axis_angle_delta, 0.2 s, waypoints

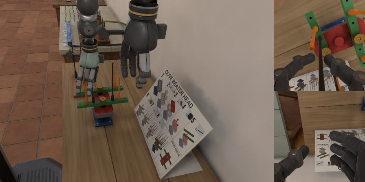R 504 -358 477, -1 1 -100, 0 100 1, 34, tips 0 -26 145, 23 25 147, 0 26 147, -23 25 147. L 424 -40 264, 0 1 -100, 50 87 1, 13, tips 0 17 145, 23 -84 142, 0 -15 146, -23 -86 141. Base. Camera 356 -762 746, 29 76 -59, 95 -30 8

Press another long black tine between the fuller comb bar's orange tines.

right position: 0.0 0.1 0.0; rotation: -0.36 0.91 0.22 0.1; gripper: 3.4; thumb: 0.0 0.0 0.0; index: 0.0 0.1 0.0; middle: 0.0 0.0 0.0; ring: 0.0 -0.1 0.0
left position: 0.0 0.1 -0.9; rotation: 0.99 0.08 -0.07 0.3; gripper: 1.8; thumb: 0.0 0.2 0.0; index: 0.0 -1.5 -1.0; middle: 0.0 -0.1 0.0; ring: 0.0 -1.4 -1.0
base: 0.0 0.0 0.0
